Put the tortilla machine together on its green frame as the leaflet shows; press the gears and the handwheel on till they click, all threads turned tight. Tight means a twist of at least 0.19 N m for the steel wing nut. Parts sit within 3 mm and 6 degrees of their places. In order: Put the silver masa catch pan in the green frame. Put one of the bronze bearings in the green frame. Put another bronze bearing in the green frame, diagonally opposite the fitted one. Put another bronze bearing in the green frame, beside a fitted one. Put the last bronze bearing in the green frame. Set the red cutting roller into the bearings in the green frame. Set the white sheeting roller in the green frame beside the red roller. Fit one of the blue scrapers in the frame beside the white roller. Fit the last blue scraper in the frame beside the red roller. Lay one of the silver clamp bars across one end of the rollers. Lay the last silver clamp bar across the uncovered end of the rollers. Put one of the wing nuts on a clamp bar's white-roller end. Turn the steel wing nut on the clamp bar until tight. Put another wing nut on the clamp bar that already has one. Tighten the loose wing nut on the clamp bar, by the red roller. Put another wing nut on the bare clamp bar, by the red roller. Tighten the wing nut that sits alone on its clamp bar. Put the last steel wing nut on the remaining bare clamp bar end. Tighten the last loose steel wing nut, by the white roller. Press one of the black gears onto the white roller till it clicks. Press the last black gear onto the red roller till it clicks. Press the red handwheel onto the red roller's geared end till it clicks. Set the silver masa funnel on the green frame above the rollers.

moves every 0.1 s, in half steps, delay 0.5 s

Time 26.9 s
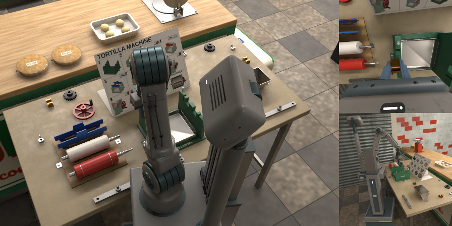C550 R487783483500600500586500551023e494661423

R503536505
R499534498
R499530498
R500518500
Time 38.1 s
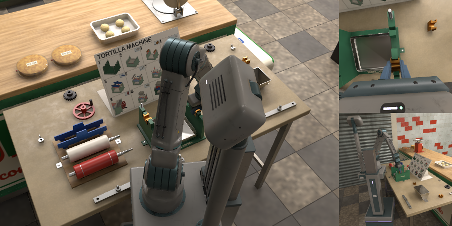C550 R540791496489598518587501548023e514667439

hold
hold
hold
hold
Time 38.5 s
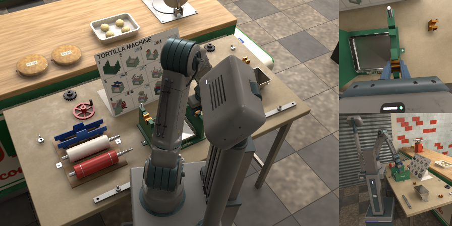C550 R540793497489598518588501548025e515667441

R503482498
R504462495
R504442492
R505434494
R503442498
R500458500
R500478500
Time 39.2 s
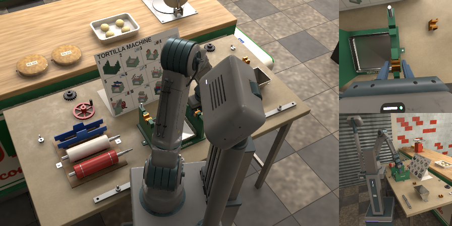C550 R540792496489598518588501548035e515667440

hold
hold
hold
hold
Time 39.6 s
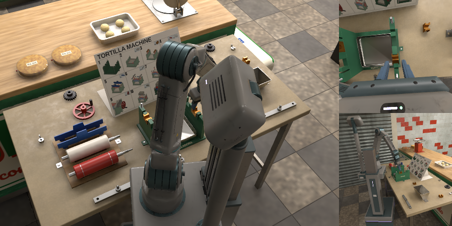C550 R541779495489598518588501548035e512663430

B495500504
B485500510
B473500518
B463499524
R500500500500498500500 B455499531
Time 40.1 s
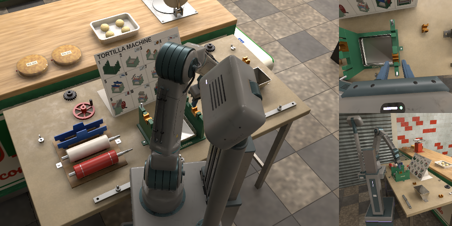C550 R541776495489598518588501548035e512662428

B447498536
B440498540
B435498544
B433497547
